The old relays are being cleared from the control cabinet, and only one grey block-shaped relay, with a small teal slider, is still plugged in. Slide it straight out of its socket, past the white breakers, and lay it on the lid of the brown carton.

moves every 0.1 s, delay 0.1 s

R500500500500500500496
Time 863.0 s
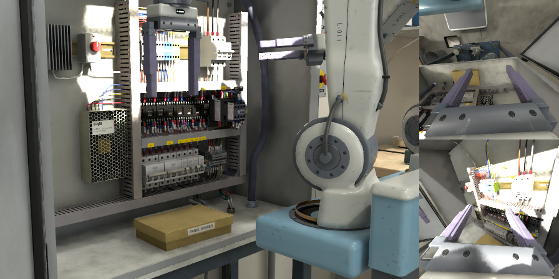C509 R530491545400507507509528596080e617449481 L484513458500600500427500432080e549448425

R494504498497500500500
R484511496492499501492
R472522493486498502500
R462532491480498502495
R457541490476499502500
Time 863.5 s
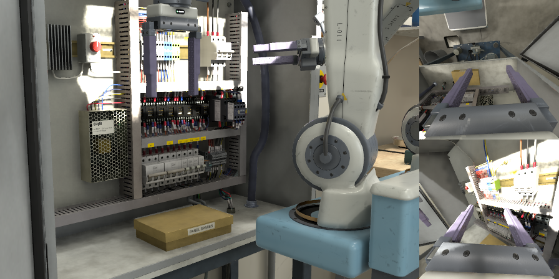C509 R524495543400506505507537593067e615448485 L484513458500600500427500432080e549448425

R457547491474500502496
R461553493473501503500
R466557496473502503496
R473560500474504503500
R478563504474505502495
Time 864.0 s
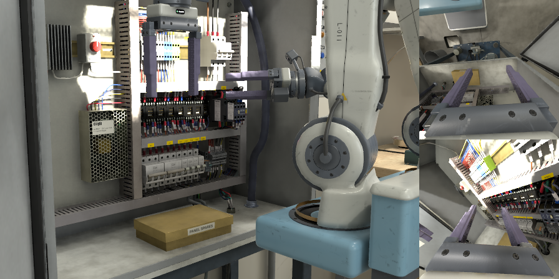C509 R508514541400503504505567574059e601450504 L484513458500600500427500432080e549448425

R484564509475507503500
R489565513474508503496
R494564518475509504500
R498563522475509504496
R500559525476510505500
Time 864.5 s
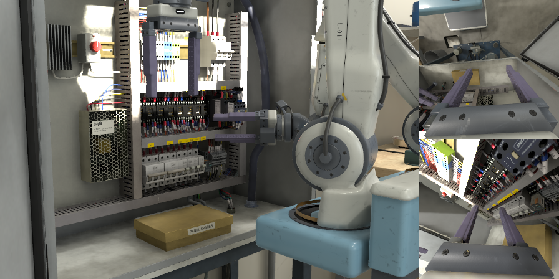C509 R503539545401501513507589546046e579464525 L484513458500600500427500432080e549448425

R500554527476511505500
R500546527477512505500
R499538525477513506500
R499530522479513506500
R498523519482511506500
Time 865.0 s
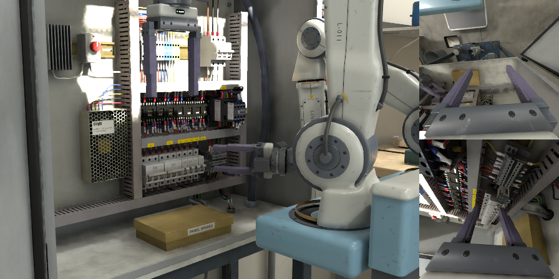C509 R503559556404500528504599514046e565484538 L484513458500600500427500432080e549448425

R498515514488508505500
R499508508493505503500
hold
hold
hold
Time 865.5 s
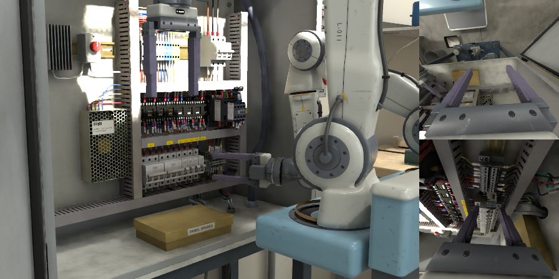C509 R502564560407499536499600500046e560491538 L484513458500600500427500432080e549448425

R499500501
R495501506500500499500
R490502512
R487503516
R486502517
R488502515
